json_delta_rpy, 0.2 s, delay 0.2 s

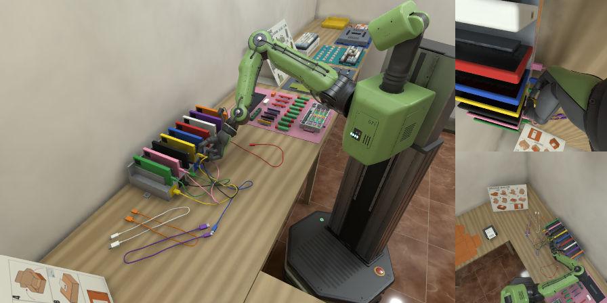R 549 -362 88, 100 5 -3, -3 6 -100, 2, tips 19 33 107, 18 55 109, 7 45 62, -10 43 55. Base. Camera 895 421 789, -40 -66 -63, -84 54 -2

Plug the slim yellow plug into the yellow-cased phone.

{"arm": {"position": {"x": -0.3, "y": 0.7, "z": 0.2}, "grip": 0.01}}
